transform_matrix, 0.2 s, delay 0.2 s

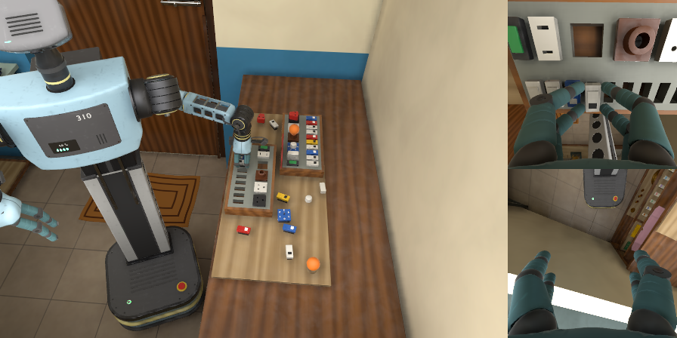R 379 -130 427, 0 0 -100, 0 100 0, 112, tips 19 -66 131, 19 66 131, -19 66 131, -19 -66 131. L 10 475 76, -1 0 -100, 93 -38 -1, 21, tips 19 19 130, 19 -18 130, -19 -18 130, -19 19 130. Base. Camera 925 226 1132, -62 20 -76, 30 95 0
right matrix: -1.000 0.000 -0.001 0.379 0.000 1.000 0.000 -0.130 0.001 0.000 -1.000 0.427; gripper: 0.112; thumb: 0.019 -0.066 0.131; index: 0.019 0.066 0.131; middle: -0.019 0.066 0.131; ring: -0.019 -0.066 0.131
left matrix: 0.379 0.925 -0.009 0.010 0.925 -0.379 -0.005 0.475 -0.008 -0.007 -1.000 0.076; gripper: 0.021; thumb: 0.019 0.019 0.130; index: 0.019 -0.018 0.130; middle: -0.019 -0.018 0.130; ring: -0.019 0.019 0.130
base: 0.000 0.000 0.000

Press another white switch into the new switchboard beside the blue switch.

right matrix: -1.000 0.000 -0.001 0.380 0.000 1.000 0.000 -0.130 0.001 0.000 -1.000 0.427
left matrix: 0.379 0.925 -0.008 0.009 0.925 -0.379 -0.005 0.474 -0.008 -0.006 -1.000 0.077; gripper: 0.039; thumb: 0.019 0.025 0.131; index: 0.019 -0.031 0.131; middle: -0.019 -0.030 0.131; ring: -0.019 0.026 0.131
